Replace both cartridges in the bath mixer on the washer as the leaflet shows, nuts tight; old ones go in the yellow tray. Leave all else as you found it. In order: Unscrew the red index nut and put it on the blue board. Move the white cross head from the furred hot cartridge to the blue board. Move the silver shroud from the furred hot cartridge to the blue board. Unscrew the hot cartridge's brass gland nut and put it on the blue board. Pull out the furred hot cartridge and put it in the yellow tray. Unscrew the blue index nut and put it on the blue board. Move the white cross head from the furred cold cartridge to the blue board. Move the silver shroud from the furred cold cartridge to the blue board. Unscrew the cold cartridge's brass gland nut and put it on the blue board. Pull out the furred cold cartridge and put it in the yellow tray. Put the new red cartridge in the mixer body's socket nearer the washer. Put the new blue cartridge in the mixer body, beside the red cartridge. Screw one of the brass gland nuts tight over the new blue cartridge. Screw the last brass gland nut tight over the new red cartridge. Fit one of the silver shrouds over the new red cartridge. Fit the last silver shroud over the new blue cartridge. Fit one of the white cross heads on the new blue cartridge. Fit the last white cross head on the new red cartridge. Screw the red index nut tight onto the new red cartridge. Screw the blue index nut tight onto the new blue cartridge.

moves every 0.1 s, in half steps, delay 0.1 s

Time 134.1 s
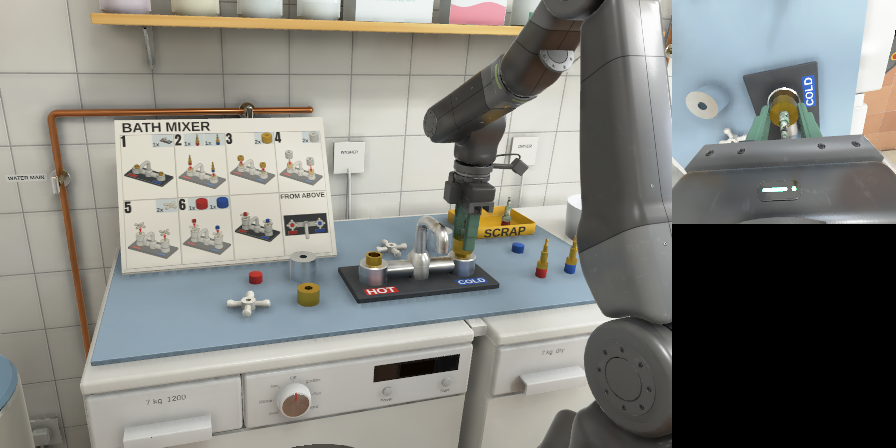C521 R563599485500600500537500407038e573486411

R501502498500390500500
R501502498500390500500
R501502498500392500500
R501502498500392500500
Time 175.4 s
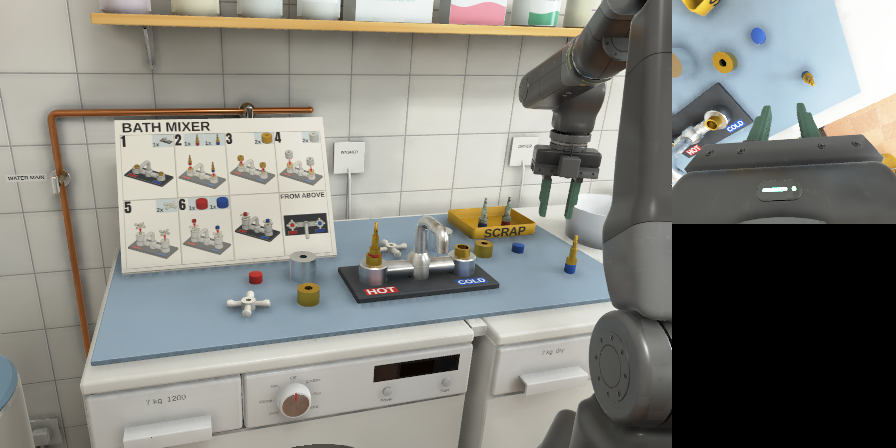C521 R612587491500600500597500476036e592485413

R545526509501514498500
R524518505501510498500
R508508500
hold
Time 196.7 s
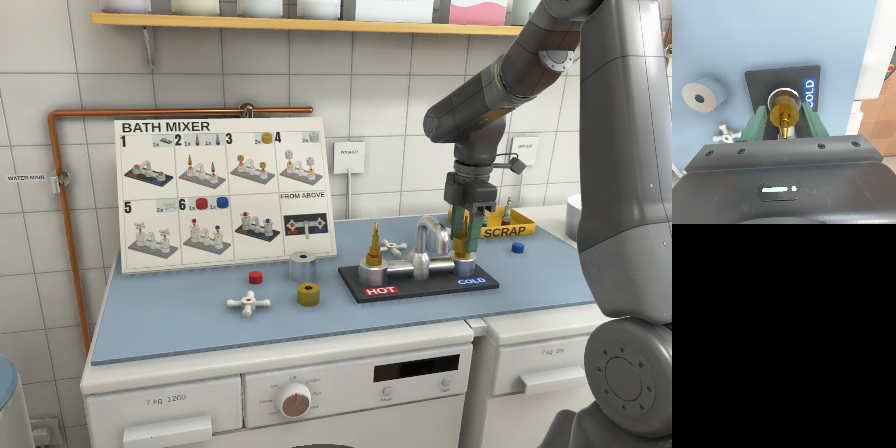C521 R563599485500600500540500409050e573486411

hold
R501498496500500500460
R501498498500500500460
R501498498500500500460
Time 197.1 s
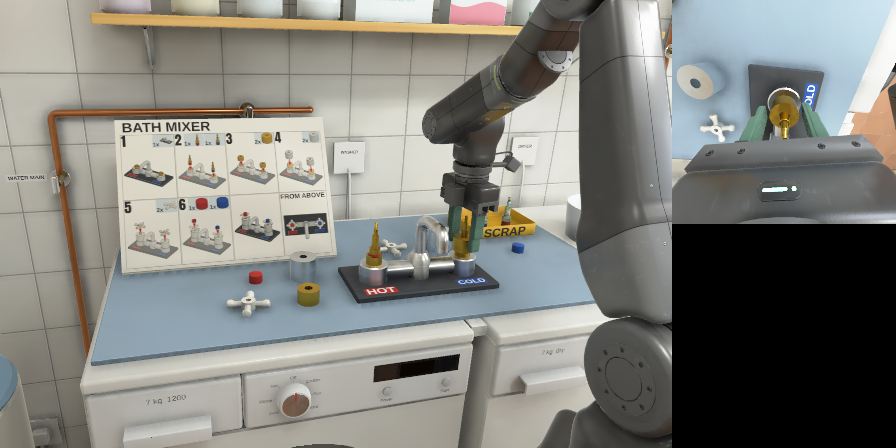C521 R563600485500600500544500410048e573486411

R501498498500500500460
R501498498500508500500
R501498498502548501500
R501498498502588501500
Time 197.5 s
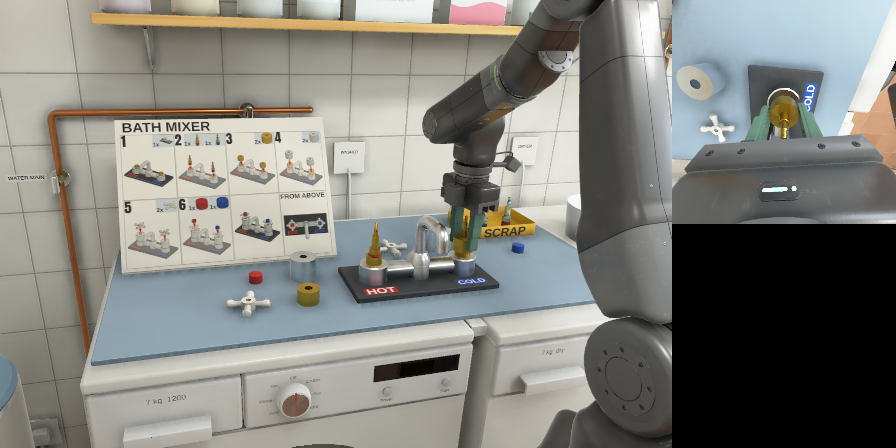C521 R563600485500600500537500407039e573486411

R501498498500604500500
R501498498500608500500
R501498498502610501500
R501498498502610501500
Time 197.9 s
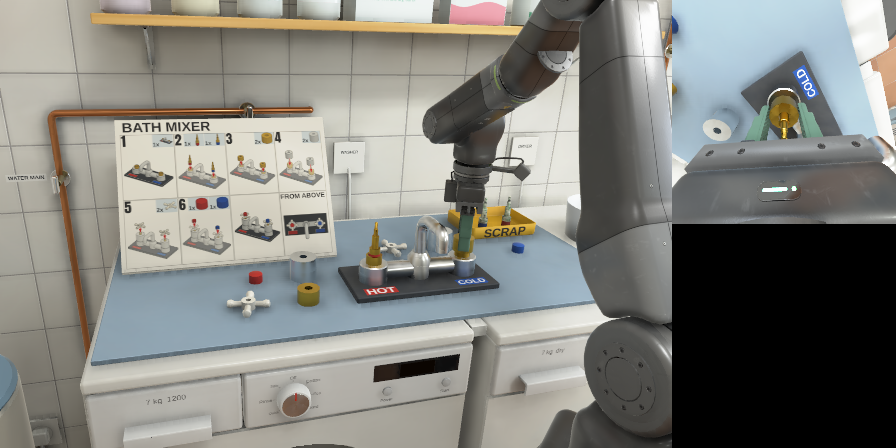C521 R563600485500600500459500409039e573486411

R501498498500608500500
R501498498500608500500
R501498498502608501500
R501498498500610500500
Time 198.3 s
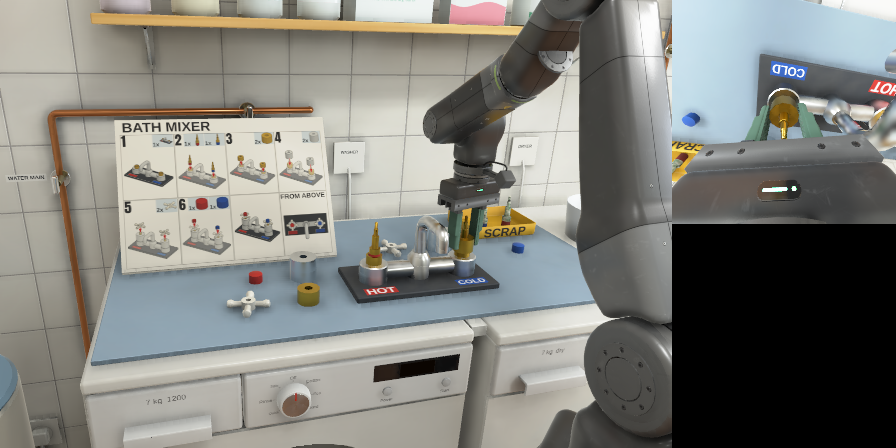C521 R563600485500600500405500469039e573486411

R501498498500610500500
R501498498500608500500
R501498498500608500500
R501498498500610500500
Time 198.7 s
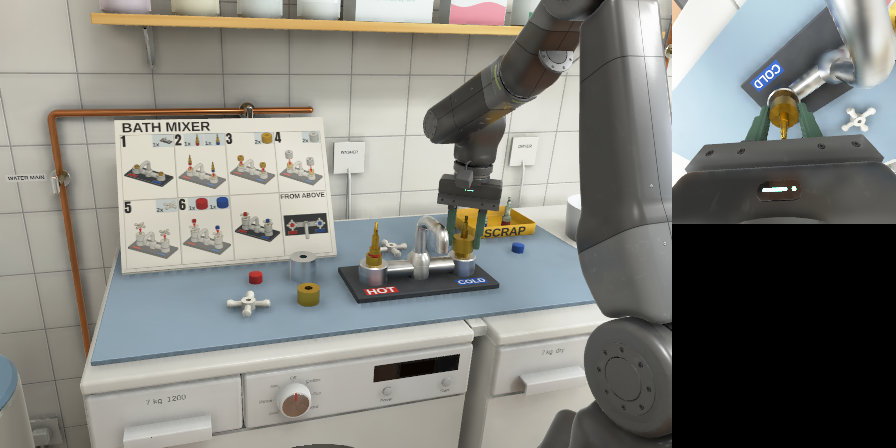C521 R563600485500600500413500550039e573486411

R501498498500610500500
R501496498500608500500
R501496498500608500500
R501496498500608500500
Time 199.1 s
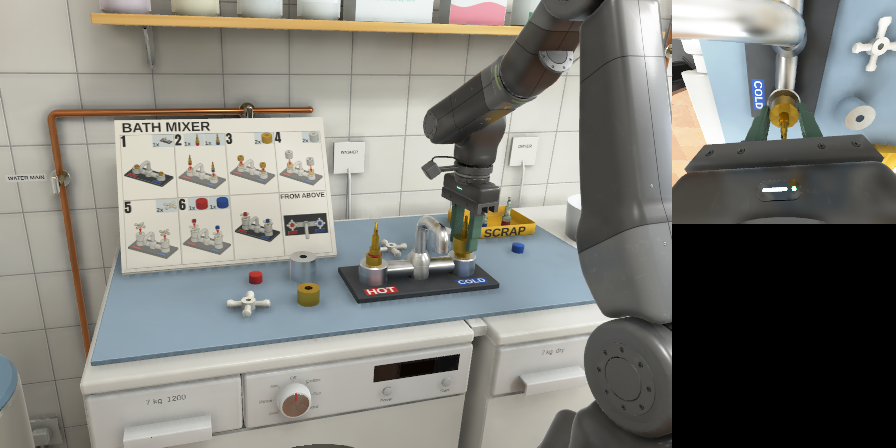C521 R563600485500600500479500598039e573486411

R501496498500608500500
R501496498500610500500
R501496498500610500500
R501496498500602500511
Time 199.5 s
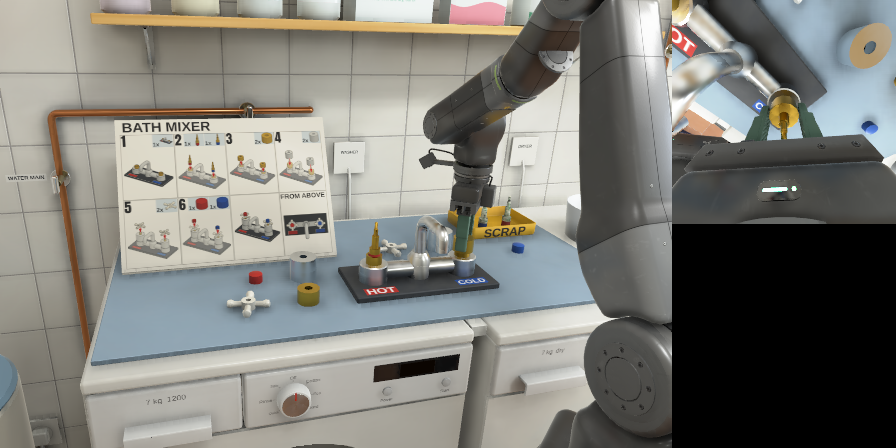C521 R563600485500600500559500581039e573486411

R501496498500562500500
R501496498500520500500
hold
R501496498500500500500
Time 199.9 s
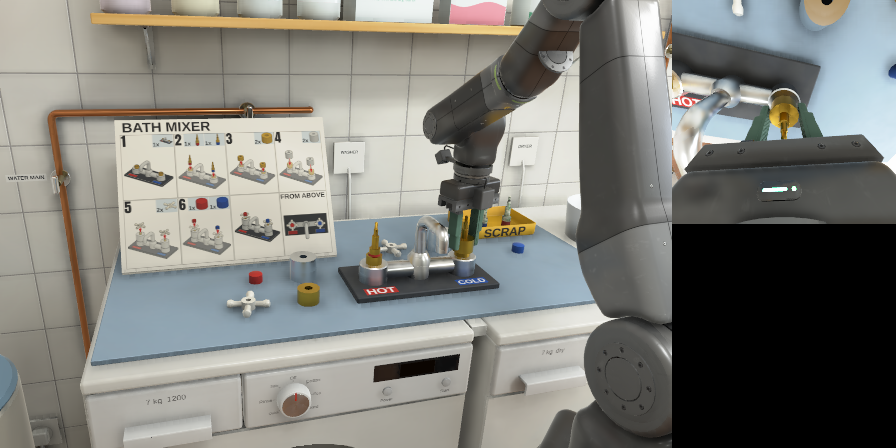C521 R563600485500600500585500553047e573486411

hold
R499500498500492500500
R499500498500454500500
R501498498500412500500
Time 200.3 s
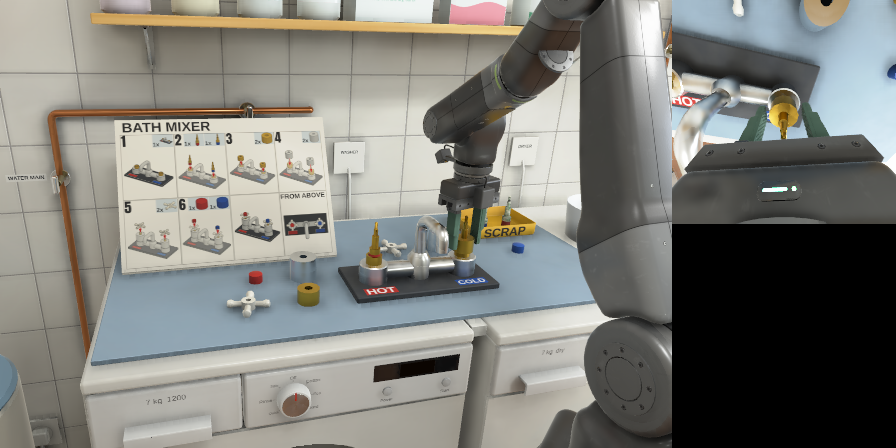C521 R563600485500600500581500559050e573486411

R501498496500394500500
R501498496500392500500
R499498498500392500500
R499498498500392500500
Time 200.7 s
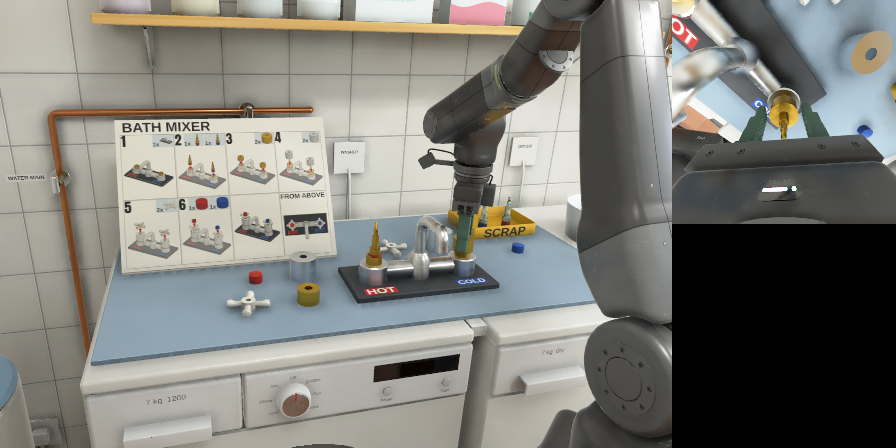C521 R563599485500600500514500599050e573486411

R501500498500390500500
R501500498500390500500
R501498498500392500500
R501498498500392500500
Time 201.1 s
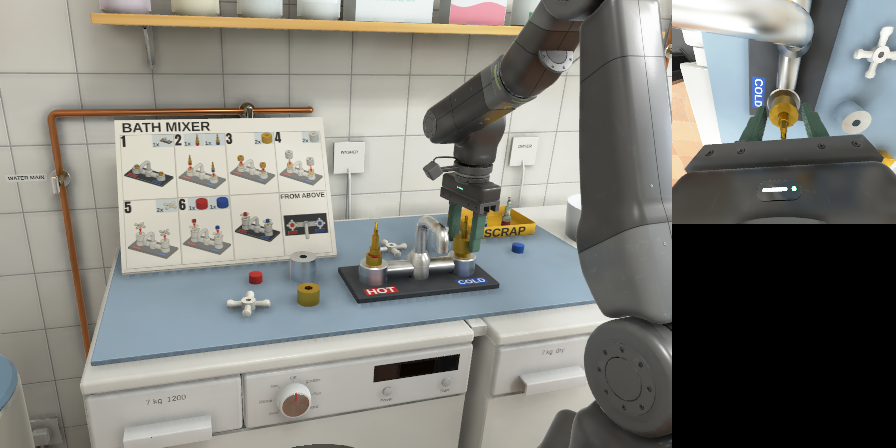C521 R563600485500600500435500576050e573486411

R501498498500392500500
R499498496500392500500
R499498496500392500500
R501498498500390500500
